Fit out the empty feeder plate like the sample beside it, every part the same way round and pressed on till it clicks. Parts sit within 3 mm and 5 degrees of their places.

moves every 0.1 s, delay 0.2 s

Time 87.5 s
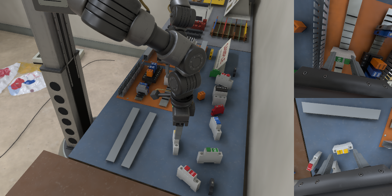C541 R529658389500600500506500600062e484549377 L534668480500600500406500534044e528574534

hold
L500505501
L500498501
L500497501
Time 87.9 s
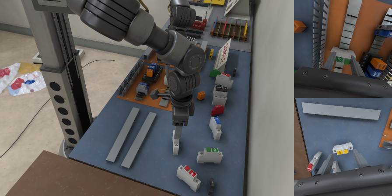C541 R529658390500600500506500600062e484549377 L534668480500600500406500534044e528574534

hold
hold
hold
hold
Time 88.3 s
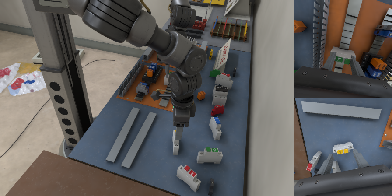C541 R530659389500600500506500600062e484549377 L534668480500600500406500534044e528574535

L500500501
hold
hold
hold
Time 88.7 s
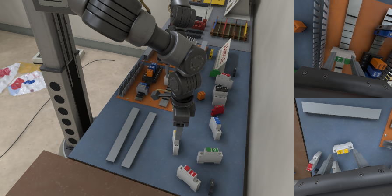C541 R530659389500600500506500600062e484549377 L534668480500600500406500534044e528574534

L500500501500500500512
L500498501
L500490501
R500499500 L500481500e507485503
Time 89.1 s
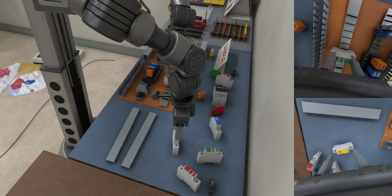C541 R530659389500600500506500600062e484549377 L534668480500600501406500534049e528574534

L499472502e511476505
L499469507e513472508
L497477518e515475517
L496489530e515485528
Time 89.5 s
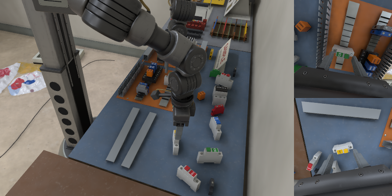C541 R530658389500600500506500600062e484549377 L534660480500600500406500534056e530569536

L494498546e518485541
L493499558e518488551
L491497572e517491565
L489495580e513494575
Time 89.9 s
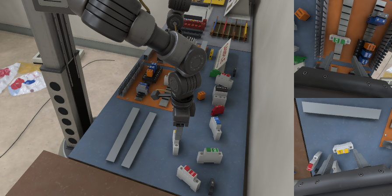C541 R530658389500600500506500600062e484549377 L532655494501600500406501534056e536561546

L489494585
R499499501 L488493585
L489491586
L488490587e485489587
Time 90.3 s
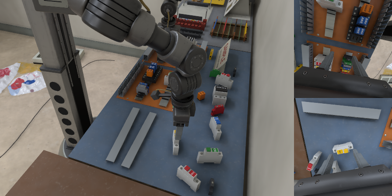C541 R530658389500600500506500600062e484549377 L528654520501600500406501534056e542558573

L488490587e476487588
L488489586e466485589
L489487586e455482590
L489486585
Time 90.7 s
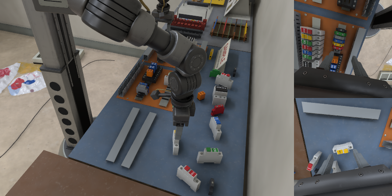C541 R530658389500600500506500600062e484549377 L523649558500600500406500534056e536554607

L489486580
L490487573
L492488561
L494490549
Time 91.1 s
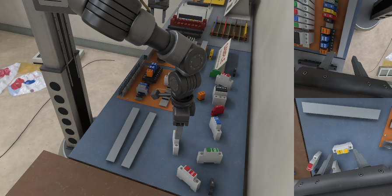C541 R530658390500600500506500600062e484549377 L518644591500600500406500534056e514548641

L496493533
L497496520
L499498509
hold
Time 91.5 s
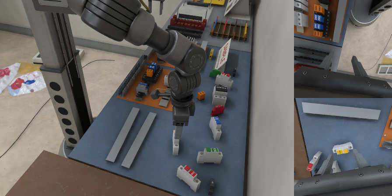C541 R529658390500600500506500600062e484549377 L516640608500600500406500534056e493545657

hold
hold
R500504500
R500509500
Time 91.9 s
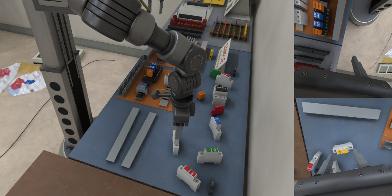C541 R530658389500600500506500600062e484549377 L515640610500600500406500534056e491545658

R500519500
R500525499
R500523499
R500515500500500499471 L500500500
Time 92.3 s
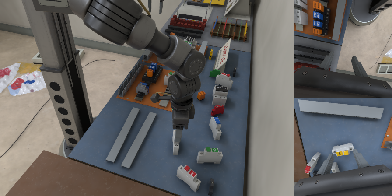C541 R530663389500600500506500600062e485552378 L515640610500600500406500534056e491545658

hold
R500502500
hold
hold
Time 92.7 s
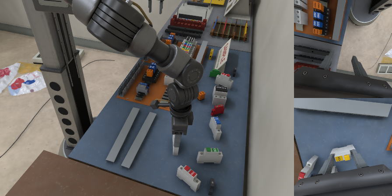C541 R530669389500600500506500600056e485557379 L516640610500600500406500534056e491545658

hold
R500499500
R500493501500499500500
R500485503500498500500
R500472512500494500500
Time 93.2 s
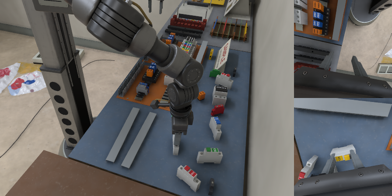C541 R530668389500600500506500600044e485557379 L515640610500600500406500534056e491545658

R499465523500488500500
R499472538500481500500
R498486550500474501500
R497497565500467501500e523502523
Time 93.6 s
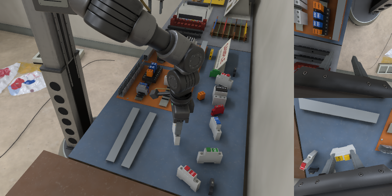C541 R530658395501600500495500600044e485550378 L515640610500600500406500534056e491545658

R498500575500461500500
R497500583500457500500
R497499583500457500500
R496499577500460500500
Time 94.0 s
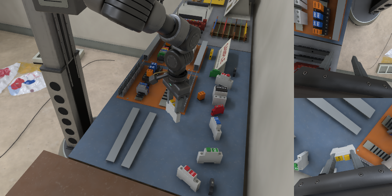C541 R528656421500600500450500587044e492548386 L515640610500600500406500534056e491545658

R497501569501465500500
R498506554501472500500
R499512539501479500500
R499514523500487500500
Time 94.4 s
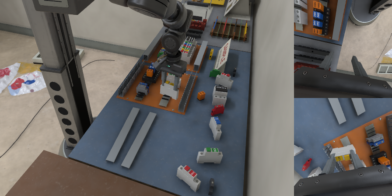C541 R527656451500600500413500549044e505549405 L515640610500600500406500534056e491545658

R499512512500494500500
R499508505500498500500
R500504502
hold
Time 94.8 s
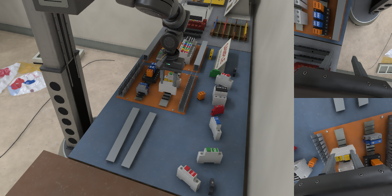C541 R527661459500600500406500535044e509553415 L515640610500600500406500534056e491545658

hold
hold
R499503499
R499506499
R499508499
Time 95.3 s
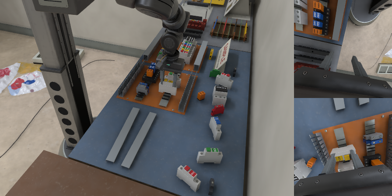C541 R527662460500600500406500534044e509554416 L515640610500600500406500534056e491545658

R500507500
R500507500
R500508500500499499500
R500510500e498513501
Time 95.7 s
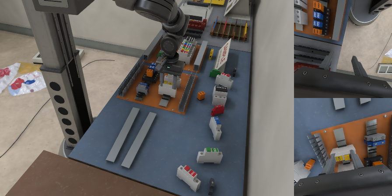C541 R526665460500600500406500534044e509556416 L515640610500600500406500534056e491545658

R500510500500500500500e497515500
R500511500
R499513500
hold
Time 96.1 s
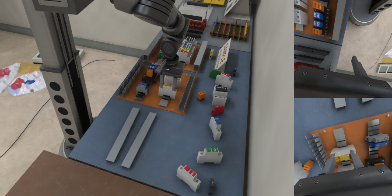C541 R527667460500600500406500534044e508559416 L515640610500600500406500534056e491545658

hold
R499506500
R499499500
R499498500
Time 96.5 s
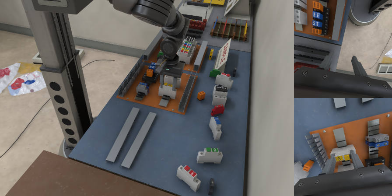C541 R527667460500600500406500534044e508560416 L515640610500600500406500534056e491545658

hold
hold
R499498501500500500512
hold
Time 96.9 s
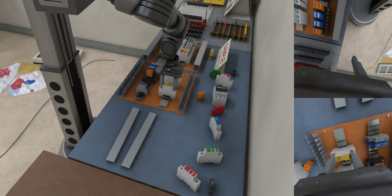C541 R527667460500600500406500534044e508559415 L516640610500600500406500534056e491545658

hold
hold
R500497500
R500486499
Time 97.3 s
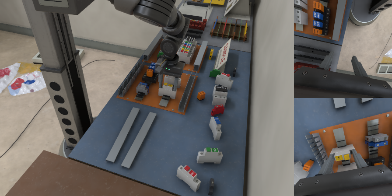C541 R527667460500600500406500534056e508559416 L515640610500600500406500534056e491545658

R500475498500500500491
R498471494
R494476488
R488485477500501500500
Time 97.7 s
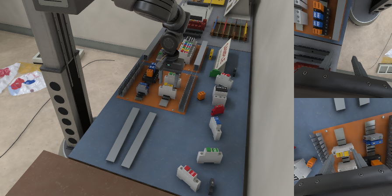C541 R526661459500600500406500534056e508556414 L516640610500600500406500534056e491545658

R483494465
R476498451
R471497439
R466494430500501500500
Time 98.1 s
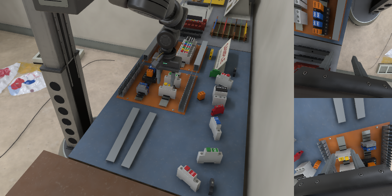C541 R522655449500600500406500534047e505550405 L515640610500600500406500534056e491545658

R463493425e445494435
R464492428e439495439
R467493434e441494450
R473494445
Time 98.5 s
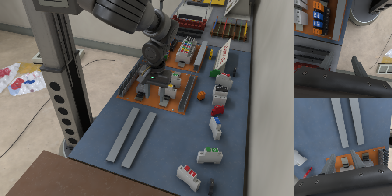C541 R511653425501600500406501535047e489547381 L516640610500600500406500534056e491545658

R479496457
R486497472e470501483
R492498484500501500500e481505491
R496499492e490505496
